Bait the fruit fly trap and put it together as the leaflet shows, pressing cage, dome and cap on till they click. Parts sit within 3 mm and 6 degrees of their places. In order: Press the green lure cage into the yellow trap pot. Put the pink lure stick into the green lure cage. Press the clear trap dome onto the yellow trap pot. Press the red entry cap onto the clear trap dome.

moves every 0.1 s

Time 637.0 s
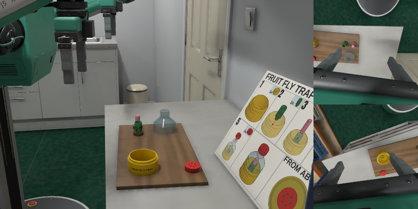C518 R454542426500600500501500600110e374528399 L458533539499600500502500600110e465490632

R499499501 L499499501
B500500505
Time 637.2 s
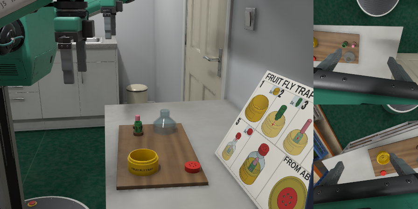C518 R454542426500600500501500600110e374528399 L458533539499600501502499600110e465490632

B500500518
B500500535
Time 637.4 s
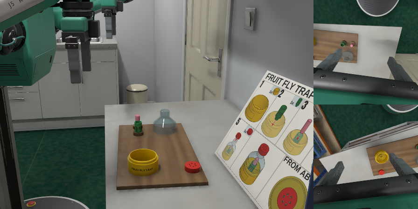C518 R458542430500600500497500600110e378528399 L458533542499600501498499600110e464490635

B500500550
R499498503 B500500561
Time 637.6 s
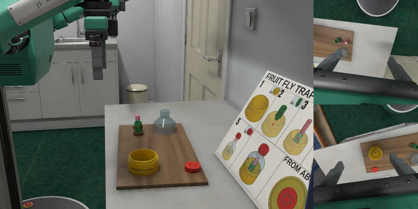C518 R469542439500600500489500599110e389528401 L460533551499600501490499600110e458490642

B500500567
B500500568
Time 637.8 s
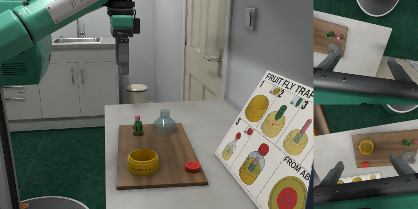C518 R480542451500600500479500598110e405528405 L460533562499600500480499598110e450490652

B500500563
B500500553
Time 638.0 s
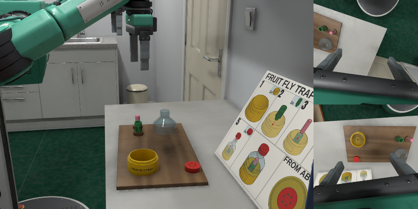C518 R490542463500600500471500596110e419528411 L460533571499600500472500596110e441490660

B500500540
B500500523
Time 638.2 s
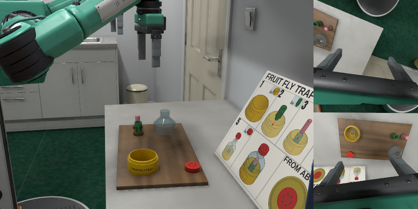C518 R494542470500600500466500594110e428528415 L459533577499600500467500594110e434490666

hold
hold
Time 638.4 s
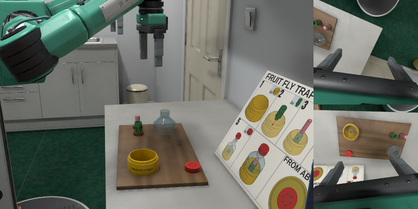C518 R495542470500600500465500594110e431528416 L459533577499600500466500594110e433490667

hold
hold
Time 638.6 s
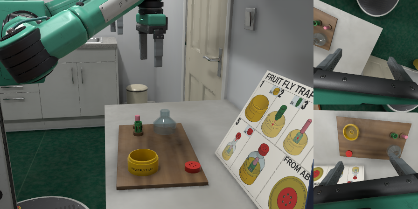C518 R495542470500600500465500594110e431528416 L459533577499600500466499594110e433490667

hold
hold
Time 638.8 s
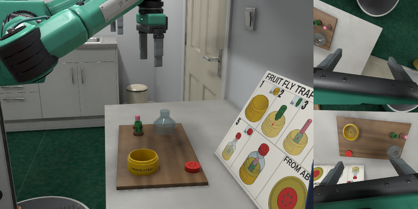C518 R495542470500600500465500594110e431528416 L459533577499600500466499594110e433490667

hold
hold
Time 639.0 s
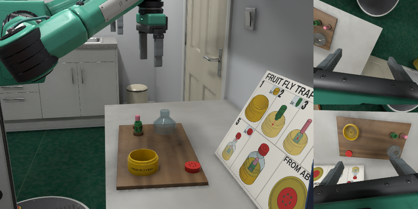C518 R495542470500600500465500594110e431528416 L459533577499600500466499594110e433490667

R496506506500499500460
R494515513500498500460
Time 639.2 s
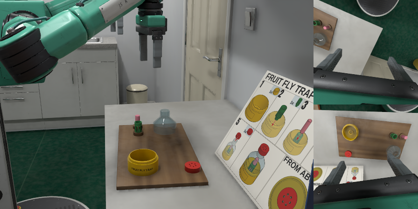C518 R494544472500600500464500593089e430528416 L459533577499600500466499594110e433490667

R492527521500496500460
R490535527500493500472
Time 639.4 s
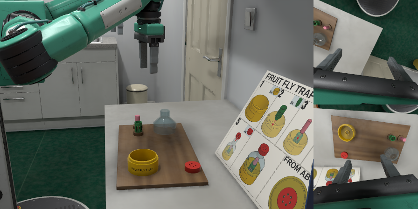C518 R493551477500600500461500592058e430529416 L459533577499600500466499594110e433490667

R488541531500491500500
R487542532500490499500
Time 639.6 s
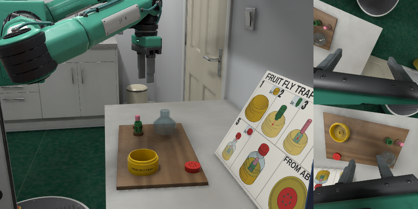C518 R491560483500600500455500589050e430529416 L459533577499600500466499594110e433490667

R487543533500490499500
R488543533501490500500
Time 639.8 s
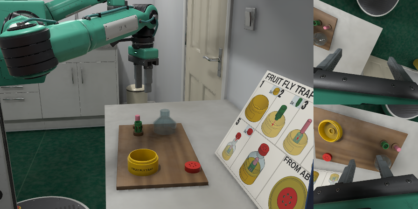C518 R489569490500600499449501586050e432526417 L459533577499600500466499594110e433490667

R488543533501490500500
R488543533501490500500e523463515
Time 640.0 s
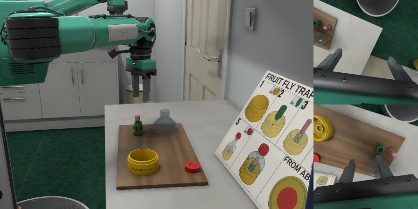C518 R486579497500600499443500582050e435519418 L459533577499600500466499594110e433490667

R488542531501491500500e528464520
R489540528501492500500e531471523
